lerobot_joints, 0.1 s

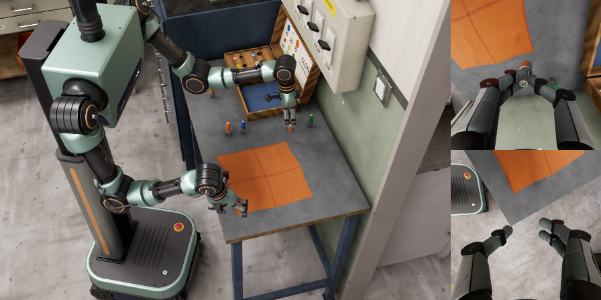R joints 6 2 114 15 -106 5, 478 -198 945, 23 21 -95, 97 0 23, 43, tips 0 -31 145, 12 29 146, -12 29 146. L joints 33 1 77 3 -101 -81, 612 239 941, 15 -3 -99, -16 99 -5, 1, tips 0 11 145, 12 -5 145, -12 -10 147. Torso joints 799. Base. Camera 667 -1049 2267, -15 63 -76, 98 20 -3
{"right_j1.pos": 6.4, "right_j2.pos": 2.4, "right_j3.pos": 114.4, "right_j4.pos": 15.1, "right_j5.pos": -106.4, "right_j6.pos": 4.5, "right_grip.pos": 34, "right_thumb_x.pos": 0.0, "right_thumb_y.pos": -30.8, "right_thumb_z.pos": 145.1, "right_index_x.pos": 11.5, "right_index_y.pos": 29.3, "right_index_z.pos": 146.1, "right_middle_x.pos": -11.5, "right_middle_y.pos": 29.3, "right_middle_z.pos": 146.1, "left_j1.pos": 32.7, "left_j2.pos": 1.1, "left_j3.pos": 77.2, "left_j4.pos": 2.6, "left_j5.pos": -101.4, "left_j6.pos": -80.5, "left_grip.pos": 1, "left_thumb_x.pos": 0.0, "left_thumb_y.pos": 10.7, "left_thumb_z.pos": 145.1, "left_index_x.pos": 11.5, "left_index_y.pos": -5.1, "left_index_z.pos": 145.4, "left_middle_x.pos": -11.5, "left_middle_y.pos": -10.3, "left_middle_z.pos": 147.1, "t1.pos": 798.8, "forward.pos": 0.0, "left.pos": 0.0, "turn_left.pos": 0.0}

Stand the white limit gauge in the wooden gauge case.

{"right_j1.pos": 6.3, "right_j2.pos": 2.3, "right_j3.pos": 114.4, "right_j4.pos": 15.0, "right_j5.pos": -106.4, "right_j6.pos": 4.5, "right_grip.pos": 34, "right_thumb_x.pos": 0.0, "right_thumb_y.pos": -31.1, "right_thumb_z.pos": 145.2, "right_index_x.pos": 11.5, "right_index_y.pos": 29.6, "right_index_z.pos": 146.2, "right_middle_x.pos": -11.5, "right_middle_y.pos": 29.6, "right_middle_z.pos": 146.2, "left_j1.pos": 28.8, "left_j2.pos": 6.6, "left_j3.pos": 84.9, "left_j4.pos": 7.2, "left_j5.pos": -105.1, "left_j6.pos": -75.5, "left_grip.pos": 0, "left_thumb_x.pos": 0.0, "left_thumb_y.pos": 1.8, "left_thumb_z.pos": 141.1, "left_index_x.pos": 11.5, "left_index_y.pos": -2.2, "left_index_z.pos": 144.4, "left_middle_x.pos": -11.5, "left_middle_y.pos": 0.1, "left_middle_z.pos": 142.8, "t1.pos": 798.8, "forward.pos": 0.0, "left.pos": 0.0, "turn_left.pos": 0.0}
